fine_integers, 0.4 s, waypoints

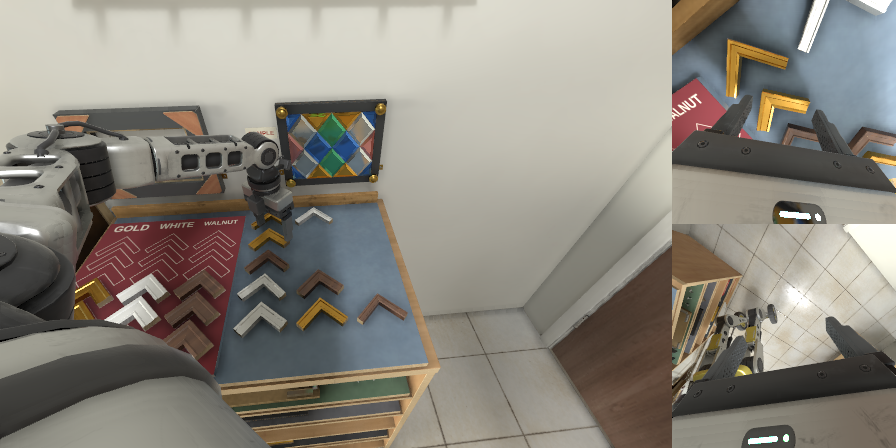R 273 -374 360, 0 0 -100, 0 -100 0, 110. L 439 466 57, 0 0 -100, -1 -100 0, 84. Base. Head 35 43. Camera 108 48 545, 60 42 -68, 57 -82 0
27262,-37447,35999,-31406,-5,0,11000,43949,46614,5703,-31408,179,47,8392,0,0,0,6115,7490

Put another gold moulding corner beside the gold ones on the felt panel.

27260,-37448,35995,-31407,-5,0,11000,43912,46569,3110,-31405,176,26,8392,0,-4,-2,6111,7491
